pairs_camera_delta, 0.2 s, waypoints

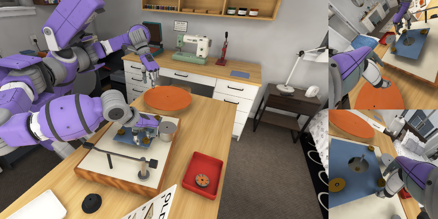R -69 110 642, -3 82 57, 82 -31 49, 32, tips 15 14 124, 15 79 125, 6 44 74, -10 40 66. L -74 -129 843, -3 83 56, -65 -45 62, 32, tips 16 -14 124, 15 -79 126, 6 -44 74, -10 -40 66. Base. Camera 1423, 3 -83 -56

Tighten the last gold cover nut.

R: position x=+0 y=+0 z=+0 rotation rx=+0.2 ry=-4.1 rz=-2.8 grip=+1 thumb thumb_x=+0 thumb_y=+0 thumb_z=+0 index index_x=+0 index_y=+0 index_z=+0 middle middle_x=+0 middle_y=+0 middle_z=+0 ring ring_x=+0 ring_y=+0 ring_z=+0 | L: position x=+0 y=+0 z=+0 grip=+1 thumb thumb_x=+1 thumb_y=+0 thumb_z=+0 index index_x=+0 index_y=+0 index_z=+0 middle middle_x=+0 middle_y=+0 middle_z=+0 ring ring_x=+0 ring_y=+0 ring_z=+0 | base forward=+0 left=+0 turn_left=+0.0
